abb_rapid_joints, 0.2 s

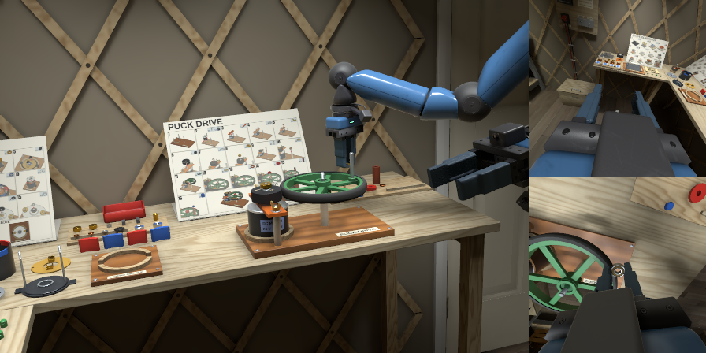R joints 11 36 73 0 -109 31, 626 -324 160, 0 0 -100, -67 -74 0, 24. L joints 25 -17 137 0 -42 0, 482 403 307, 89 41 -20, 42 -91 0, 56. Torso joints 758. Base. Camera 618 1168 531, 15 -95 -26, -99 -13 -7
T_ROB_R: MoveAbsJ [11.1,36.3,73.3,-0.2,-109.5,31.1], vmax, fine, tool0;
T_ROB_R: g_MoveTo 24.1;
T_ROB_L: MoveAbsJ [25.0,-16.7,136.9,0.0,-41.7,-0.2], vmax, fine, tool0;
T_ROB_L: g_MoveTo 56.0;
Set_torso [758.3];
Set_base [0.0,0.0,0.0];

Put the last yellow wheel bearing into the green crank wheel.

T_ROB_R: MoveAbsJ [6.4,39.8,69.4,0.1,-109.0,30.9], vmax, fine, tool0;
T_ROB_R: g_MoveTo 0.3;
T_ROB_L: MoveAbsJ [25.0,-16.7,136.9,0.1,-41.7,-0.3], vmax, fine, tool0;
